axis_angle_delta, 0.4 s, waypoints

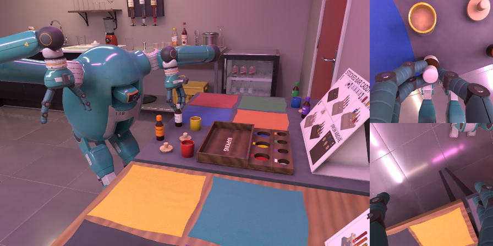R 328 -380 193, 0 0 -100, 0 100 0, 126, tips 0 -75 146, 12 74 147, -12 74 147. L 394 91 94, 17 0 -99, 0 -100 0, 11, tips 0 15 145, 12 -14 147, -12 -12 146. Base. Camera 1160 -749 485, -60 70 -38, 76 65 -2

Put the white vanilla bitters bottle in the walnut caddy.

right position: 0.0 0.0 0.0
left position: 0.2 0.2 4.3; rotation: -0.98 -0.20 -0.06 0.1; gripper: 0.0; thumb: 0.0 -1.1 -0.4; index: 0.0 0.9 -0.3; middle: 0.0 0.9 -0.3
